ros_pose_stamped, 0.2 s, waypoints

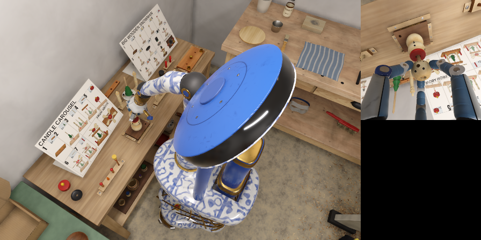R 421 -45 171, 36 8 -93, 66 68 32, 38, tips 0 -26 146, 25 14 146, -23 14 146. Base. Camera -130 453 1281, 25 -45 -86, -87 -48 0
pose: {position: {x: 0.4213, y: -0.0451, z: 0.1708}, orientation: {x: 0.384, y: 0.903, z: 0.112, w: 0.154}}
gripper: {position: 0.0384}
thumb: {thumb_x: 0.0000, thumb_y: -0.0264, thumb_z: 0.1461}
index: {index_x: 0.0246, index_y: 0.0138, index_z: 0.1461}
middle: {middle_x: -0.0234, middle_y: 0.0136, middle_z: 0.1459}
base: {forward: 0.0000, left: 0.0000, turn_left: 0.000}

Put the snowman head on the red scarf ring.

pose: {position: {x: 0.4218, y: -0.0459, z: 0.1566}, orientation: {x: 0.384, y: 0.903, z: 0.112, w: 0.155}}
gripper: {position: 0.0238}
thumb: {thumb_x: 0.0000, thumb_y: -0.0138, thumb_z: 0.1408}
index: {index_x: 0.0084, index_y: 0.0046, index_z: 0.1389}
middle: {middle_x: -0.0077, middle_y: 0.0053, middle_z: 0.1390}
base: {forward: 0.0000, left: -0.0001, turn_left: 0.000}
